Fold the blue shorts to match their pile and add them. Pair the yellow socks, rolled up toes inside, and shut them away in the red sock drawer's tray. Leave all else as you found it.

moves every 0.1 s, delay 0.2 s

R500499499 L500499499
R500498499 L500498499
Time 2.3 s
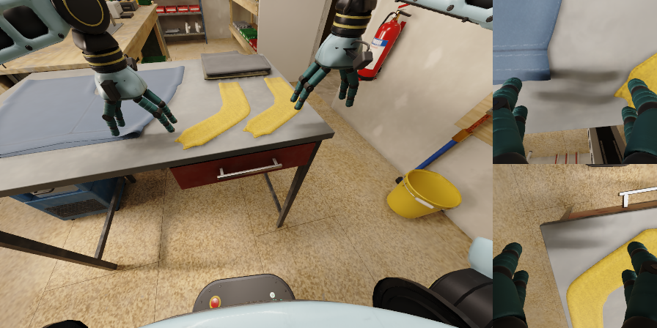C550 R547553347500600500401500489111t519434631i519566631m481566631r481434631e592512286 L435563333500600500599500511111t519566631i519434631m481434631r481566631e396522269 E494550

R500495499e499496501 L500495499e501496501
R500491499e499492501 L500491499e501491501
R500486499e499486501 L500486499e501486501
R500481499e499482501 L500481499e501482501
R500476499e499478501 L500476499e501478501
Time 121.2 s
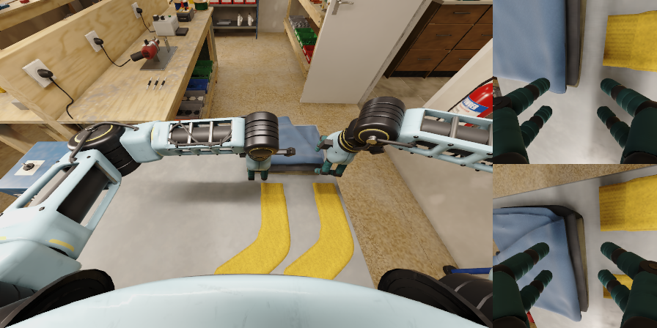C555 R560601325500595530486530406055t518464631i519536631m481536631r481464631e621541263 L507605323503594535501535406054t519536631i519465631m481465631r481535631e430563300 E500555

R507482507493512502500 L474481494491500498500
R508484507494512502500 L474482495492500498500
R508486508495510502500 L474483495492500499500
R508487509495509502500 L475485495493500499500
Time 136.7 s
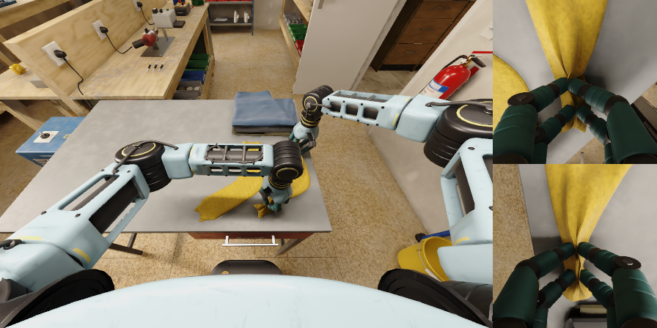C555 R552626357500600500400500499000t518494632i519509632m481511632r481494632e591547295 L521626301500600500558500419000t519499630i519488633m481493633r481509632e445573298 E500555

R495488499 L495487499
R495486499 L494486499
R494485499 L493486499
R492484499 L493485499
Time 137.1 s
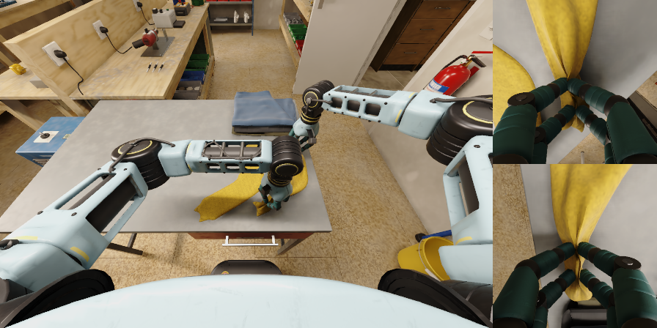C555 R551622357500600500400500499000t518494632i519509632m481511632r481494632e591546295 L520622301500600500558500419000t519499630i519488633m481493633r481509632e444572298 E500555

R490485498 L491485499
R488485499 L489485499
R486487499 L486487499
R483489499 L483489499
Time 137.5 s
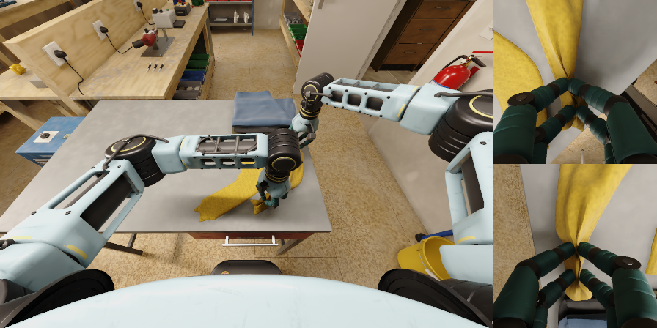C555 R548617357500600500400500499000t518494632i519509632m481511632r481494632e590543296 L517617301500600500558500419000t519499630i519488633m481493633r481509632e441570299 E500555

R479491499 L478491499
R474491499 L474492499e476495501
R470492499e479496508 L470493499
R467493498e479497507 L467494499
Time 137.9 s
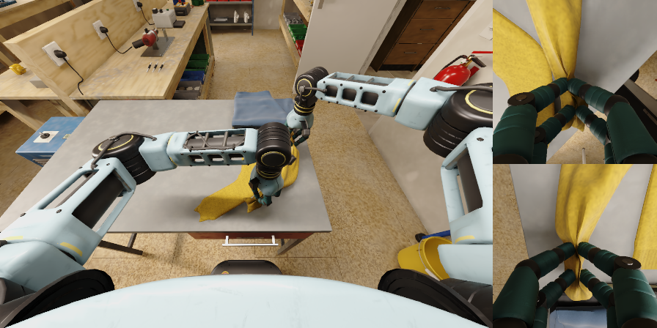C555 R543614357500600500400500499000t518494632i519509632m481511632r481494632e588542297 L512613301500600500558500419000t519499630i519488633m481493633r481509632e437569299 E500555

R466494498e476496508 L466495499
R466497497e476500508 L467498498
R468501496e479503506 L468501496
R470505494 L469504494
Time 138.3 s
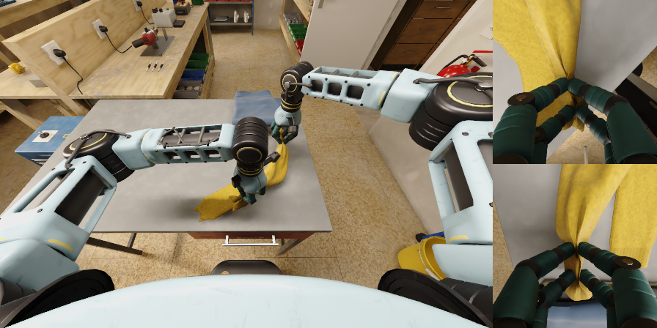C555 R532611357500600500400500499000t518494632i519509632m481511632r481494632e581540299 L501611301501600500558500419000t519499630i519488633m481493633r481509632e426567298 E500555

R471508492 L471508492
R473509492 L473510492
R475510493 L475511493
R477511495 L477511496
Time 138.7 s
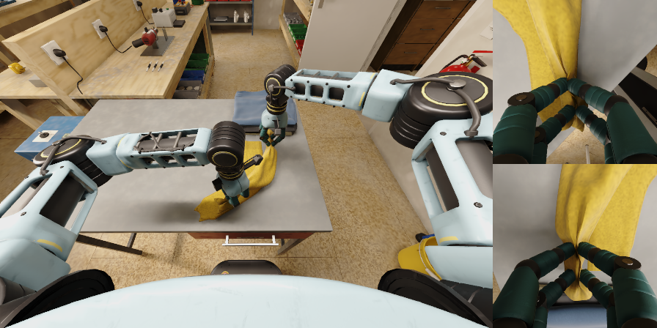C555 R521612355501600500400501499000t518494632i519509632m481511632r481494632e574541301 L490612299501600500558500419000t519499630i519488633m481493633r481509632e416567294 E500555

R480511498 L480511498
R483511501 L483511500
R485511501 L485511502
R487510502 L487511503
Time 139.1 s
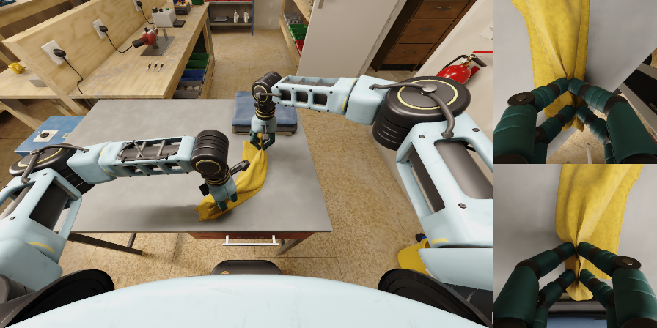C555 R513616354500600500400500499000t518494632i519509632m481511632r481494632e568543303 L482616297500600500558500419000t519499630i519488633m481493633r481509632e408569290 E500555

R489509502 L489510502
R491509502 L490509502
R492508502 L492508503
R493507503 L493507503
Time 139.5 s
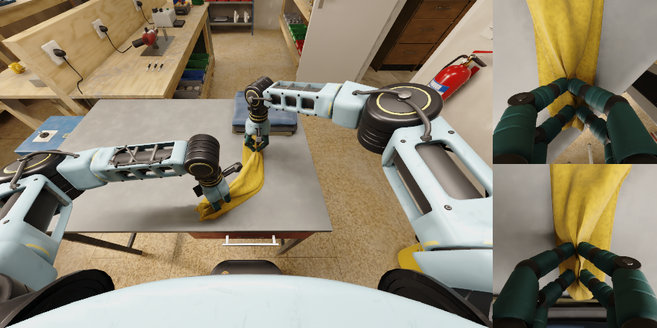C555 R508621355500600500400500499000t518494632i519509632m481511632r481494632e562547303 L477621299500600500558500419000t519499630i519488633m481493633r481509632e402570286 E500555

R494507503 L494507502
R495506502 L495506502
L497504501
hold
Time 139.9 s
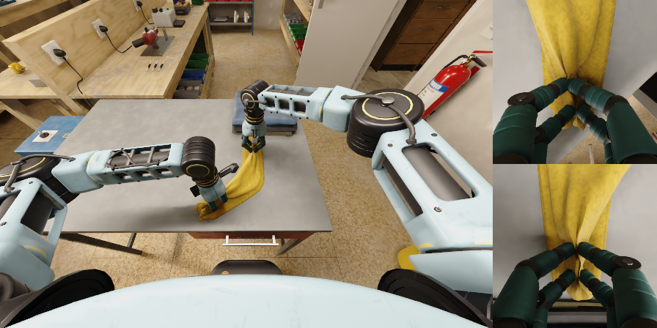C555 R506623356500600500400500499000t518494632i519509632m481511632r481494632e559548303 L475623300500600500558500419000t519499630i519488633m481493633r481509632e401570284 E500555

hold
R501500499
hold
hold
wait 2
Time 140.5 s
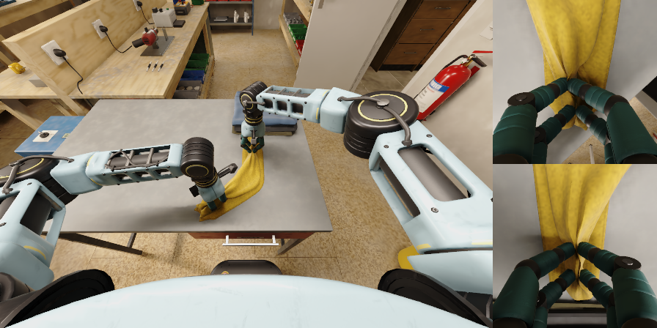C555 R506624357500600500400500499000t518494632i519509632m481511632r481494632e557549303 L475624300500600500558500419000t519499630i519488633m481493633r481509632e400570284 E500555

hold
R502499499 L502499499
hold
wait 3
R501499498
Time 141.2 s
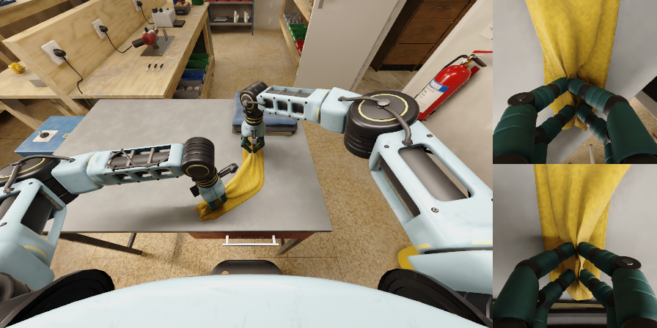C555 R506624357500600500400500499000t518494632i519509632m481511632r481494632e558549303 L475624300500600500558500419000t519499630i519488633m481493633r481509632e400570284 E500555

R503500497 L503500497
R505501495 L505501495
R506503495 L507503494
R506504495 L507504494
R503505497 L504506496
R500506499 L500506499
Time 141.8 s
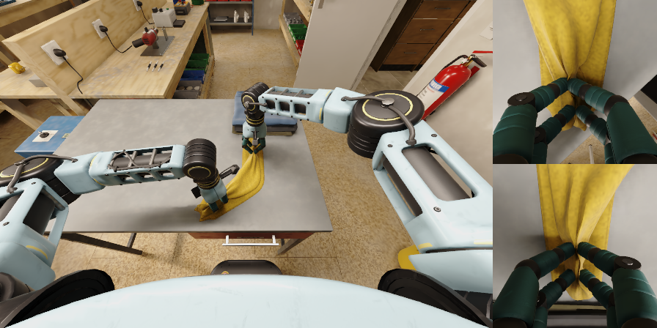C555 R507625356500600500400500499000t518494632i519509632m481511632r481494632e560549303 L476624299500600500558500419000t519499630i519488633m481493633r481509632e402571285 E500555

R498506501 L497506502
R497505501 L496505502
R498502501 L497503501
L499501500
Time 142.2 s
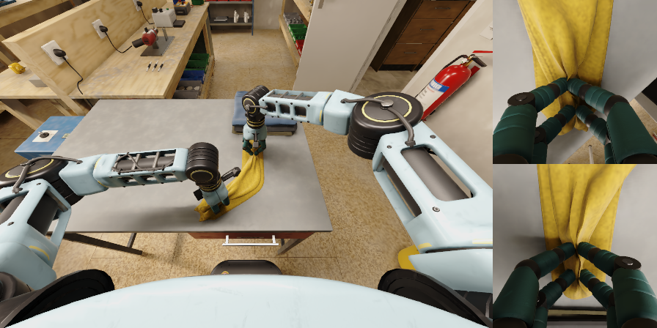C555 R507627356500600500400500499000t518494632i519509632m481511632r481494632e559550303 L477626299500600500558500419000t519499630i519488633m481493633r481509632e402572284 E500555

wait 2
Rt500525483i500463473m500462472r500536471 Lt499480486i500540471m500538470r500463472
R500500499t500505494i500485490m500484489r500513489 Lt500501497i500518489m500514489r500485489
Rt500479500i500516500m500514499r500481499 Lt500524502i500487498m500482498r500516498
Rt500473500i500528500m500526499r500470499 Lt500535502i500475499m500470499r500528499
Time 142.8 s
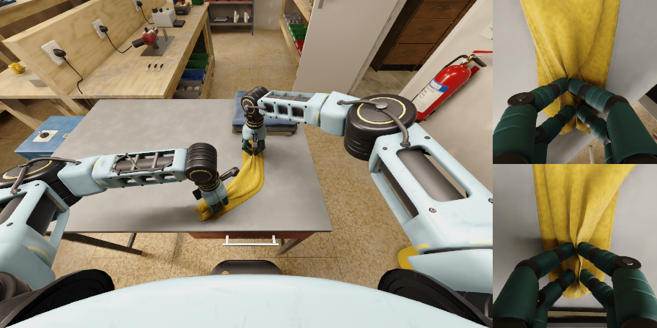C555 R507627356500600500400500499000t518494632i519510632m481511632r481494632e558551303 L476627299500600500558500419000t519499630i519488633m481493633r481509632e401572284 E500555

Rt500469500i500533500m500530500r500466499 Lt500535501i500471499m500466499r500532500
Rt500484500i500519500m500519500r500480500 Lt500519499i500482499m500480499r500519500
Rt500495500i500507500m500507500r500493500 Lt500506500i500493500m500493500r500507500
Li500499500
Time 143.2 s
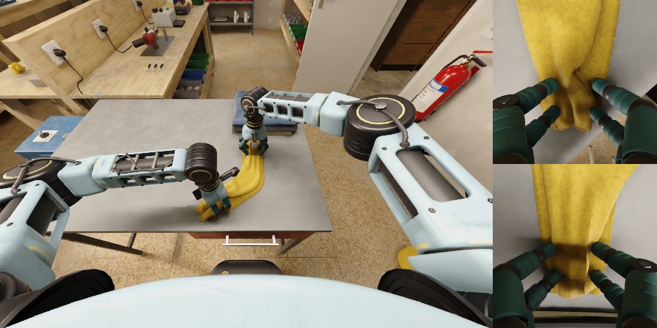C555 R506627356500600500400500499047t518468631i519531631m481530631r481470631e558551303 L476627299500600500558500419045t519531631i519470632m481470631r481531631e401572284 E500555

Ri500499500
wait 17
R501497498 L501498499
R501492498 L501494499
R501487498 L501490499
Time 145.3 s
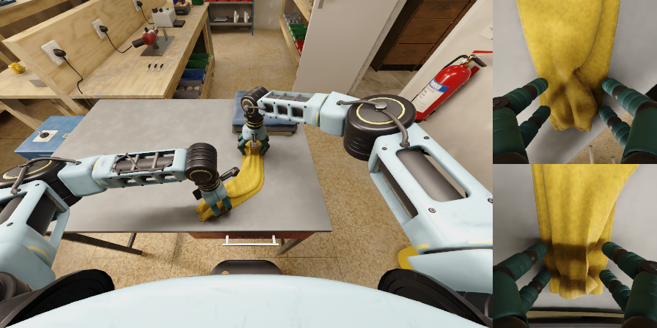C555 R506627356500600500400500499058t518462631i519537631m481538631r481463631e558551303 L476627299500600500558500419058t519538631i519463631m481463631r481538631e401572284 E500555

R501483499 L501487499
R502481498 L501485499
R502479497 L501483499
R504477497500499500500 L501481498
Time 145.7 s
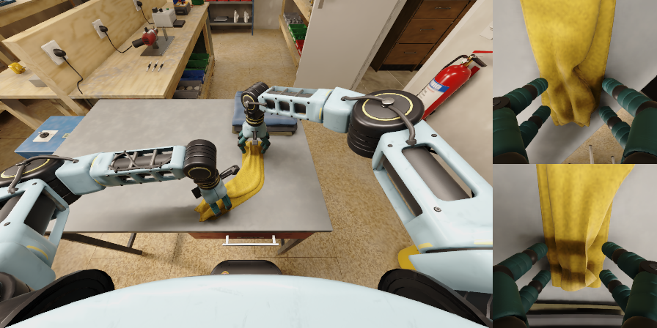C555 R507623356500600500400500499058t518462631i519537631m481538631r481463631e559549303 L476624299500600500558500419058t519538631i519463631m481463631r481538631e401571284 E500555

R506476496500496501500 L500480499500501500500e498490503
R509475494500493501500 L498479499501503499500e496488501
R512474492500491502500 L495478500501505498500
R517472490500490502500 L491477501501506497500
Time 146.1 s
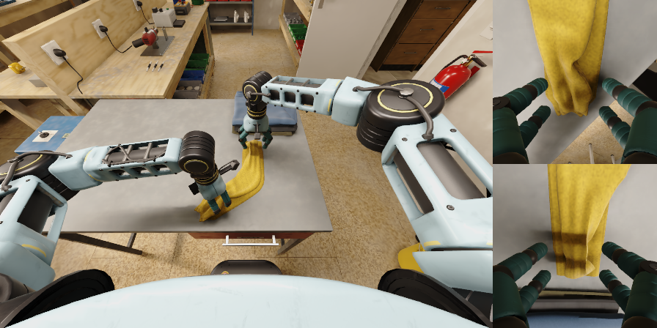C555 R508615355500600500400500496058t518462631i519537631m481538631r481463631e562545303 L476617299501600500558500418058t519538631i519463631m481463631r481538631e401569285 E500555

R522471488500490502500 L486477502500507496500
R528471486500489502500 L481477502500507496500
R534473484500489502500 L476478503500507497500
R538475482500489502500 L471479504500507497500
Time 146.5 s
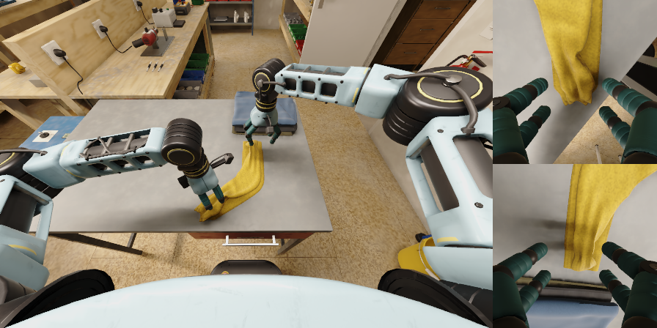C555 R514606352497600501401497484058t518462631i519537631m481538631r481463631e571539302 L472610300505600501551498414058t519537631i519463631m481463631r481538631e397564283 E500555

R541478480500490502500 L468481505500507497500
R542482480500490502500 L467484505500506497500
R542486480499491501500 L467487505500505498500
R540489481499492501500 L468490505500505498500
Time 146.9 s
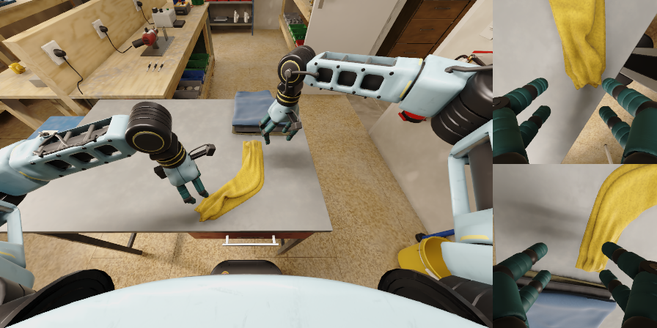C555 R527597346494600502404495472058t518462631i519537631m481538631r481463631e586534296 L462603302509600501544496410058t519537631i519463631m481463631r481538631e388560275 E500555

R538492483499493501500 L470492505501505498500
R534495485499494501500 L473494504501504499500
R529497486499495500500e521500482 L477496503500503499500
R525498488500496500500e517499484 L480497503500502499500
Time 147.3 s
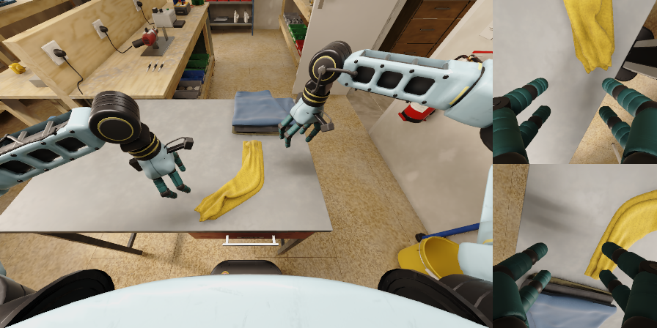C555 R540594340492600501408493462058t518462631i519537631m481538631r481463631e600534289 L451599304513599501538496408058t519537631i519463631m481463631r481538631e381557264 E500555

R521498490500497500500 L483498503500502499500
R516499492 L487498502
R510499495499498500500
hold
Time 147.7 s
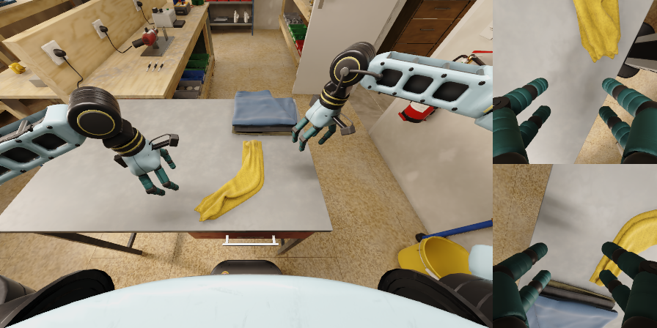C555 R549593337491600501410492458058t518462631i519537631m481538631r481463631e607534282 L444598305514599500535495407058t519537631i519463631m481463631r481538631e377554258 E500555

R501500499 L499500499
R500500499500500500500
hold
B502503500
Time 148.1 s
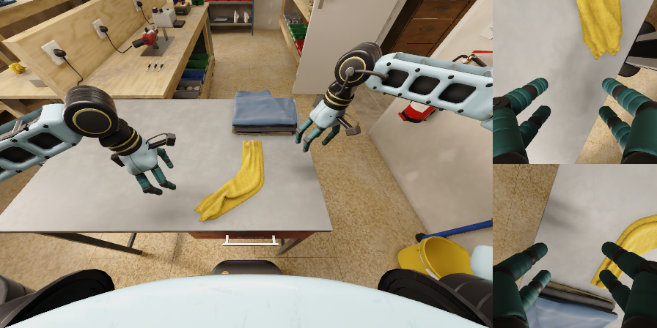C555 R550593336491600500410492457058t518462631i519537631m481538631r481463631e608534281 L443598305514599500535495406058t519537631i519463631m481463631r481538631e377554256 E500555

B507514500
B514528499
B520540499
B523547499
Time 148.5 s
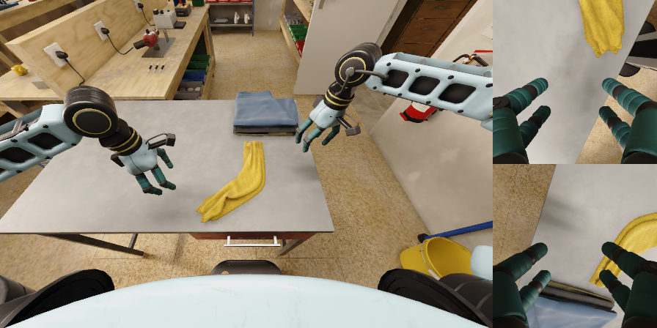C555 R550593337490600500410491457058t518462631i519537631m481538631r481463631e606534282 L442597306513599501535496406058t519537631i519463631m481463631r481538631e374554258 E500555

B525549499
B524546498
B519538499
B513527499
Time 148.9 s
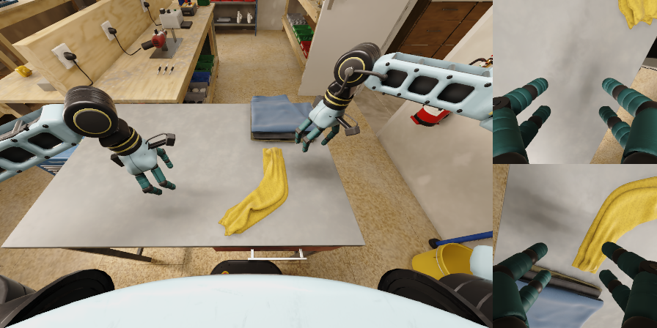C555 R551593336492600500410492457058t518462631i519537631m481538631r481463631e612534280 L443598305514599500535495406058t519537631i519463631m481463631r481538631e381554255 E500555

B506512500
hold
hold
hold
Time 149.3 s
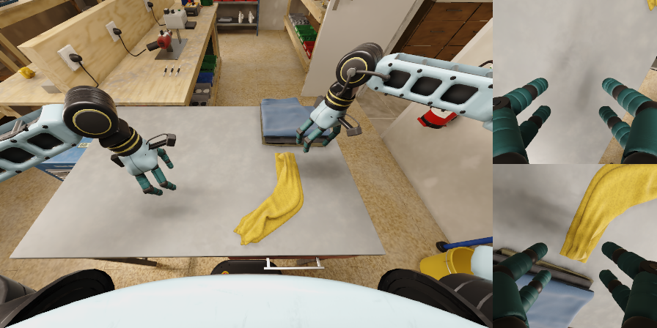C555 R552593335492600500410492457058t518462631i519537631m481538631r481463631e611534280 L444598305514599500535495406058t519537631i519463631m481463631r481538631e379554256 E500555

hold
hold
hold
hold
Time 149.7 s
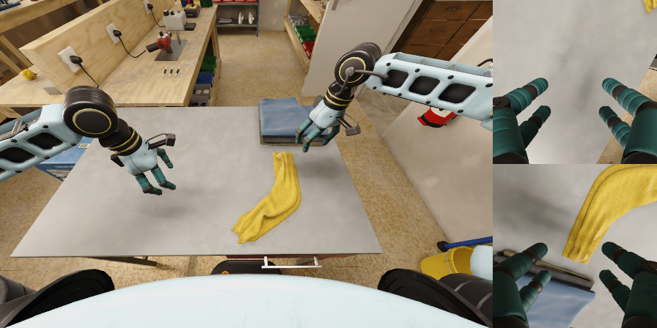C555 R550593336491600500410492457058t518462631i519537631m481538631r481463631e608534281 L443598305514599500535495406058t519537631i519463631m481463631r481538631e377554256 E500555

hold
R494501491t500502500i500496500m500496500r500504500
R486502484500499499500t500508499i500488499m500488499r500512499
R480503478t500504499i500494499m500494499r500506499
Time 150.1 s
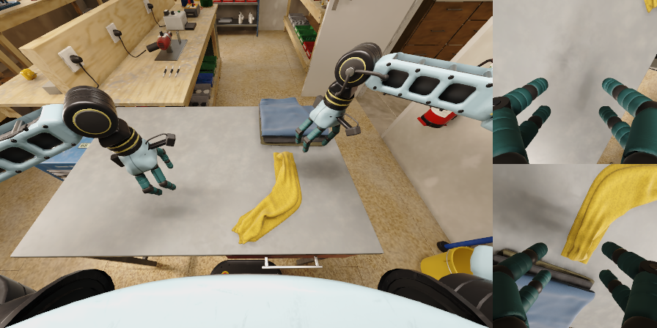C555 R550593335491600500410492457057t518463631i519536631m481537631r481463631e608534281 L443598305514599500535495406058t519537631i519463631m481463631r481538631e377554256 E500555

R477503475500498499500t500499500i500502500m500502500r500498500
R475505472500498499500
R472506469500498499500
R469507465500497499500
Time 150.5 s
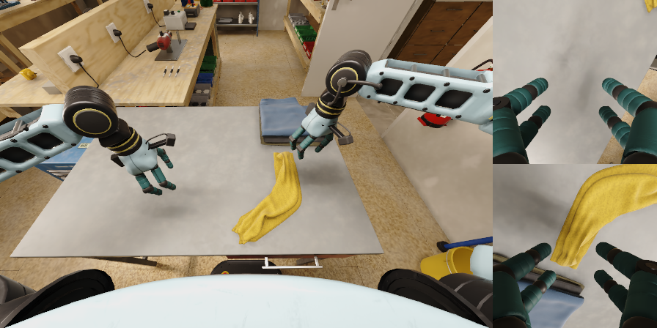C555 R544594329493600500411494456050t518466631i519532631m481532631r481468631e608534281 L443598305514599500535495406058t519537631i519463631m481463631r481538631e377554256 E500555

R466508461500497499500
R463509457500497499500
R460511455500496498500e476493518
R458513453500496498500e469491521
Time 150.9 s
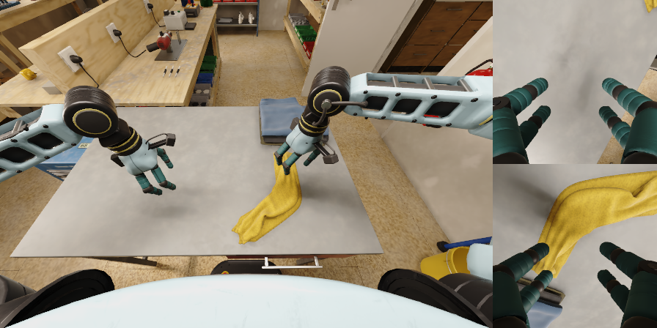C555 R533597316495600501412496453054t518464631i519535631m481535631r481465631e605533284 L443598305514599500535495406058t519537631i519463631m481463631r481538631e377554256 E500555

R457516453500496498500
R458518453500495498500
R459519454500495498500
R463520458501495498500
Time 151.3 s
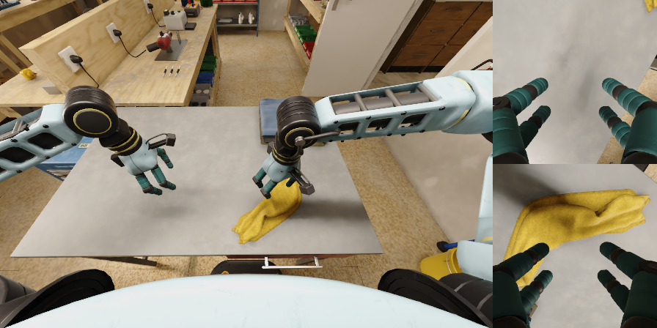C555 R518602300498600501414499449054t518464631i519535631m481535631r481465631e595530291 L443598305514599500535495406058t519537631i519463631m481463631r481538631e377554257 E500555

R467521462500495498500
R472523469500495498500
R477524475500496498500
R482526480501498498500
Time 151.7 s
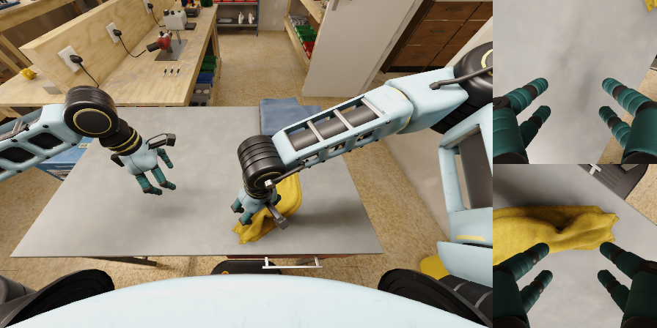C555 R506609286502600502418503444054t518464631i519535631m481535631r481465631e578530298 L443598305514599500535495406058t519537631i519463631m481463631r481538631e377554257 E500555

R485526483
R489526487501499499500e474518505
R492524491501499499500e490544507
R497520495e502549506
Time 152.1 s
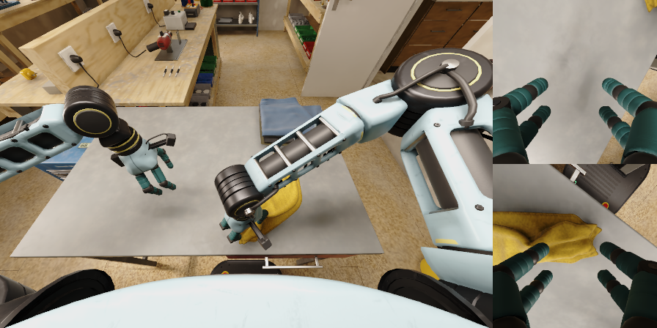C555 R499618279505600503419506441054t518464631i519535631m481535631r481465631e564534302 L443598305514599500535495406058t519537631i519463631m481463631r481538631e377554257 E500555

R500517497501501500500e504542504
R501514499e503523501
R501512499e501514500
R501509498
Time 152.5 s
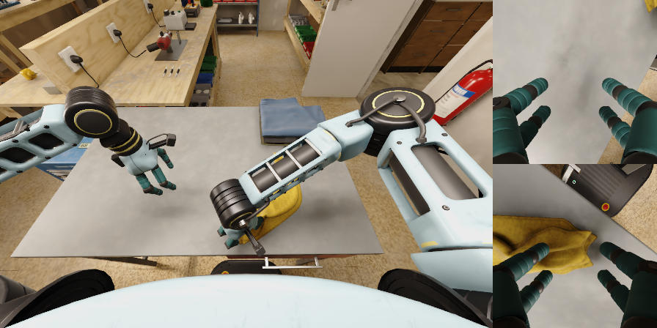C555 R497626278506600504419507441054t518464631i519535631m481535631r481465631e562548304 L443598305514599500535495406058t519537631i519463631m481463631r481538631e377554256 E500555

R501507499
R501506499
R501505499
R501504499
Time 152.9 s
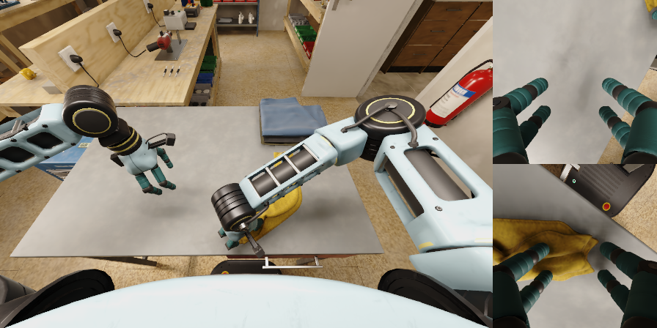C555 R497629278506600504419507442054t518464631i519535631m481535631r481465631e562551304 L443598305514599500535495406058t519537631i519463631m481463631r481538631e377554257 E500555

R501503499
R501502499
hold
hold
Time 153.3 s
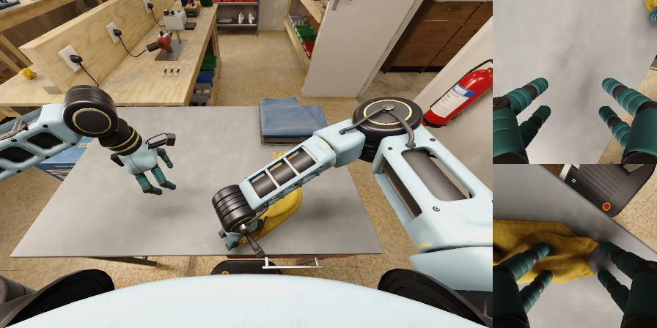C555 R497630278506600504419507442054t518464631i519535631m481535631r481465631e561552304 L443598305514599500535495406058t519537631i519463631m481463631r481538631e377554257 E500555

R502500500t500505500i500495500m500495500r500505500
R503501501
R503501501t500505500i500495500r500505500
R504501501t500505500i500495500m500495500r500505500
R504501502t500505500i500495500m500495500r500505500
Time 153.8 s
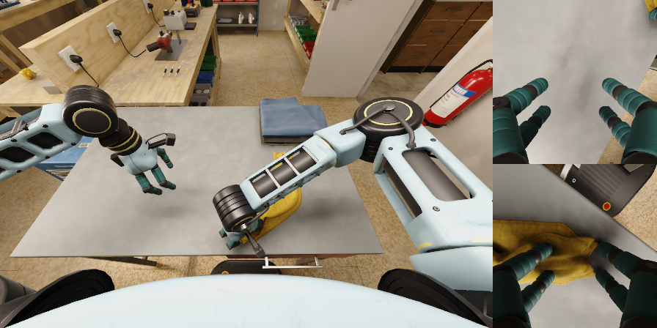C555 R498630278505600504419507442046t518469631i519531631m481532631r481468631e562552304 L443598305514599500535495406058t519537631i519463631m481463631r481538631e377554257 E500555

R505501502t500505500i500495500m500495500r500505500
R505501502t500505500i500495500m500495500r500505500
R504501501t500505500i500495500m500495500r500505500
R504501501t500505500i500495500m500495500r500506500
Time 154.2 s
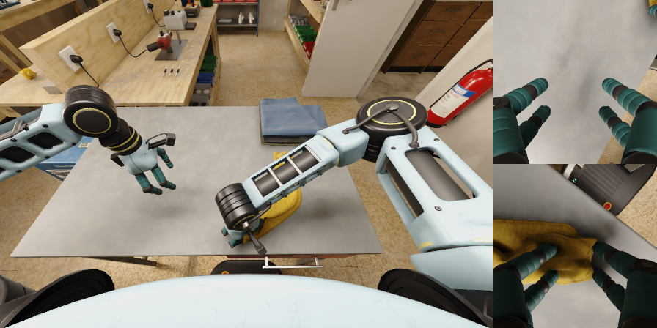C555 R499630279505600504419507442037t518474631i519527631m481529631r481473631e563552304 L443598305514599500535495406058t519537631i519463631m481463631r481538631e377554257 E500555

R504501501t500505500i500495500m500495500r500505500
R504501501t500505500i500495500m500495500r500506500
R504501501t500505500i500495500m500495500r500506500
R504501501t500505500i500495500m500495500r500506500
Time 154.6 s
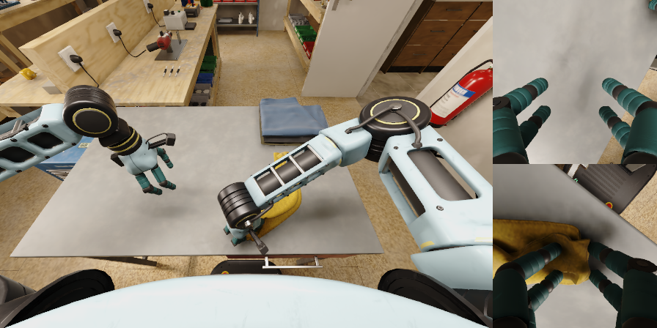C555 R500630280506600504419507442026t518479631i519521631m481524631r481478631e564552304 L443598305514599500535495406058t519537631i519463631m481463631r481538631e377554257 E500555

R504501501t500505500i500495500m500495500r500506500
R504502501t500505500i500495500m500495500r500506500
R504502501t500506500i500495500m500495500r500506500
R504502501t500506500i500495500m500495500r500506500
